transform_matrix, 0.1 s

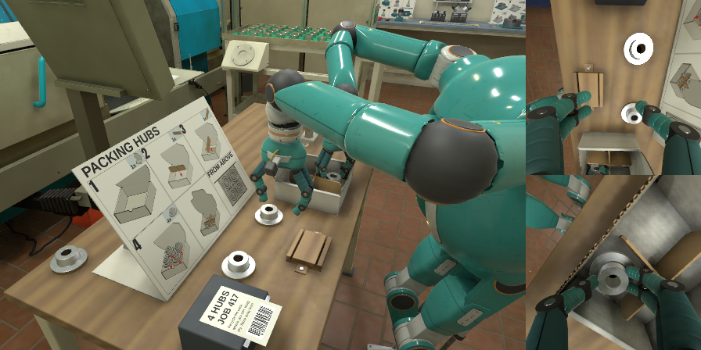R 349 -86 896, 0 1 -100, 88 48 1, 34, tips 0 -28 145, 12 24 147, -12 23 146. L 484 209 1002, 1 -1 -100, 96 -29 1, 62, tips 0 40 146, 12 -39 147, -12 -39 147. Base. Camera 453 795 1422, 10 -85 -52, -99 -12 1
right matrix: -0.478 0.878 0.004 0.349 0.878 0.478 0.013 -0.086 0.009 0.010 -1.000 0.896; gripper: 0.034; thumb: 0.000 -0.028 0.145; index: 0.012 0.024 0.147; middle: -0.012 0.023 0.146
left matrix: 0.292 0.956 0.006 0.484 0.956 -0.292 -0.007 0.209 -0.005 0.008 -1.000 1.002; gripper: 0.062; thumb: 0.000 0.040 0.146; index: 0.012 -0.039 0.147; middle: -0.012 -0.039 0.147
base: 0.000 0.000 0.000

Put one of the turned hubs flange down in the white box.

right matrix: -0.478 0.878 0.004 0.349 0.878 0.478 0.013 -0.086 0.009 0.009 -1.000 0.896; gripper: 0.019; thumb: 0.000 -0.013 0.141; index: 0.012 0.011 0.143; middle: -0.012 0.011 0.142
left matrix: 0.292 0.956 0.006 0.484 0.956 -0.292 -0.007 0.209 -0.005 0.007 -1.000 1.002
